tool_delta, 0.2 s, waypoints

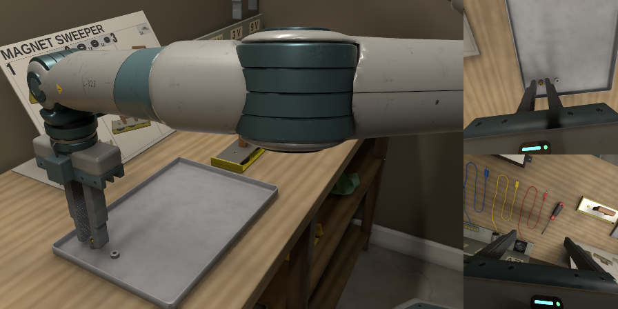R 37 218 1216, 0 100 0, -32 0 -95, 128. L -223 446 553, 0 100 0, 87 0 -49, 24. Camera 473, 0 48 88, 100 0 0

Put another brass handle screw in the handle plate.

R500500500500500500500 L500500500500500500476
